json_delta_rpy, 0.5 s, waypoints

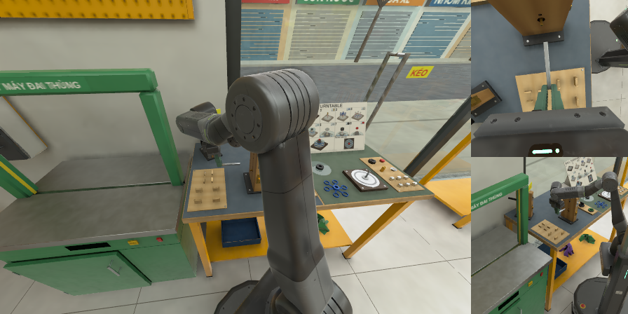R 196 500 147, 13 -11 -99, -63 -78 0, 7. Base. Head 47 38. Camera -111 66 589, 54 58 -61, 73 -68 0

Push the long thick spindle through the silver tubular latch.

{"arm": {"position": {"x": 39.4, "y": -28.3, "z": 42.0}, "rotation": {"roll": -0.4, "pitch": -0.3, "yaw": 2.1}, "grip": 0.00}, "base": {"forward": -0.3, "left": 0.2, "turn_left": 0.0}}
